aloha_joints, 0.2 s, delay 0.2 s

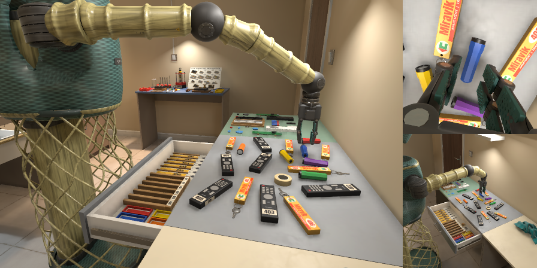R joints 94 -2 32 39 -37 -61 -54, 994 -20 876, 0 0 -100, 98 -20 0, 37. Torso joints 763. Base. Camera 661 -1015 1214, -10 94 -31, 99 10 -1
[1.638, -0.038, 0.563, 0.688, -0.651, -1.062, -0.937, 0.33, 0.763, 0.000, 0.000, 0.000]

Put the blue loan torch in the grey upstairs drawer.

[1.573, -0.058, 0.554, 0.615, -0.648, -1.058, -0.957, 0.33, 0.763, 0.000, 0.000, 0.000]
